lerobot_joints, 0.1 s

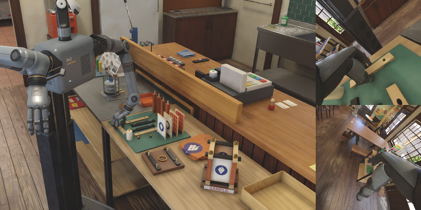R joints 74 133 -68 114 -94 72 -124, 417 -503 554, 0 0 -100, 64 -77 0, 96, tips 17 -13 122, 29 106 123, 6 107 125, -18 107 121. L joints -14 77 -57 90 -65 45 33, 113 343 27, -1 0 -100, 51 86 -1, 31, tips 17 -22 124, 26 -70 125, 6 -71 125, -13 -40 67. Torso joints 888. Base. Camera 1273 -1203 1149, -44 78 -45, 87 50 2
{"right_j1.pos": 73.9, "right_j2.pos": 132.8, "right_j3.pos": -67.6, "right_j4.pos": 114.2, "right_j5.pos": -93.5, "right_j6.pos": 71.7, "right_j7.pos": -124.2, "right_grip.pos": 100, "right_thumb_x.pos": 16.9, "right_thumb_y.pos": -12.7, "right_thumb_z.pos": 121.9, "right_index_x.pos": 29.1, "right_index_y.pos": 106.0, "right_index_z.pos": 123.5, "right_middle_x.pos": 5.6, "right_middle_y.pos": 107.0, "right_middle_z.pos": 124.6, "right_ring_x.pos": -18.0, "right_ring_y.pos": 106.8, "right_ring_z.pos": 121.1, "left_j1.pos": -14.3, "left_j2.pos": 76.9, "left_j3.pos": -57.4, "left_j4.pos": 89.9, "left_j5.pos": -65.3, "left_j6.pos": 44.9, "left_j7.pos": 32.9, "left_grip.pos": 33, "left_thumb_x.pos": 16.5, "left_thumb_y.pos": -22.4, "left_thumb_z.pos": 123.9, "left_index_x.pos": 25.6, "left_index_y.pos": -70.1, "left_index_z.pos": 124.7, "left_middle_x.pos": 5.6, "left_middle_y.pos": -70.5, "left_middle_z.pos": 124.9, "left_ring_x.pos": -13.1, "left_ring_y.pos": -40.0, "left_ring_z.pos": 66.7, "t1.pos": 887.6, "forward.pos": 0.0, "left.pos": 0.0, "turn_left.pos": 0.0}

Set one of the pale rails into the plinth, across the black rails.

{"right_j1.pos": 73.9, "right_j2.pos": 132.8, "right_j3.pos": -67.6, "right_j4.pos": 114.2, "right_j5.pos": -93.5, "right_j6.pos": 71.7, "right_j7.pos": -124.2, "right_grip.pos": 100, "right_thumb_x.pos": 16.8, "right_thumb_y.pos": -12.7, "right_thumb_z.pos": 121.9, "right_index_x.pos": 29.1, "right_index_y.pos": 105.9, "right_index_z.pos": 123.5, "right_middle_x.pos": 5.6, "right_middle_y.pos": 107.0, "right_middle_z.pos": 124.6, "right_ring_x.pos": -18.0, "right_ring_y.pos": 106.8, "right_ring_z.pos": 121.1, "left_j1.pos": -14.3, "left_j2.pos": 76.9, "left_j3.pos": -57.4, "left_j4.pos": 89.8, "left_j5.pos": -65.3, "left_j6.pos": 44.9, "left_j7.pos": 32.8, "left_grip.pos": 23, "left_thumb_x.pos": 16.5, "left_thumb_y.pos": -28.4, "left_thumb_z.pos": 123.9, "left_index_x.pos": 25.6, "left_index_y.pos": -65.1, "left_index_z.pos": 124.7, "left_middle_x.pos": 5.6, "left_middle_y.pos": -64.5, "left_middle_z.pos": 124.9, "left_ring_x.pos": -13.1, "left_ring_y.pos": -40.0, "left_ring_z.pos": 66.8, "t1.pos": 887.5, "forward.pos": 0.0, "left.pos": 0.0, "turn_left.pos": 0.0}
